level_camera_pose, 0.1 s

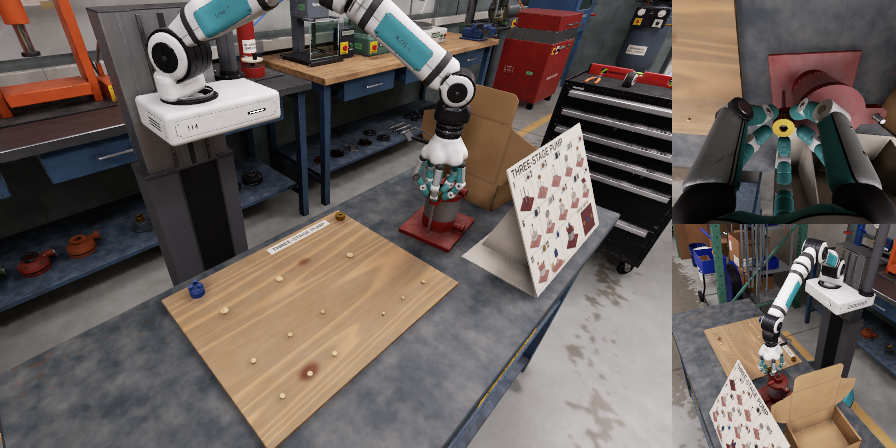R 258 461 782, 0 100 0, 100 0 -8, 33, tips 0 -25 147, 24 -7 147, 15 20 146, -14 20 146, -23 -7 147. Base. Camera 609, 1 59 81, 100 -1 0
R564615446500600500600500492033t500500500i500500500m500500500r500500500l500500500 B500500500

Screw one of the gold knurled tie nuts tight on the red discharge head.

R564615446500600500594500535033
